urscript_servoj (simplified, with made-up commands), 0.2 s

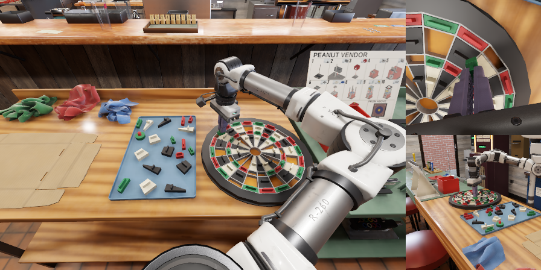R joints 68 104 -88 98 -75 90 -81, 730 -153 84, 0 1 -100, 93 37 0, 4. Torso joints 590. Base. Camera 251 -12 526, 71 -10 -69, -14 -99 0
servoj([1.1844, 1.8220, -1.5396, 1.7183, -1.3113, 1.5640, -1.4142])
rq_move(246)
set_torso([0.590])
set_base([0.000, 0.000, 0.0000])

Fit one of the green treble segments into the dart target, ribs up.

servoj([1.2076, 1.8004, -1.5742, 1.5778, -1.3406, 1.5633, -1.4642])
rq_move(254)
set_base([0.000, 0.000, -0.0001])
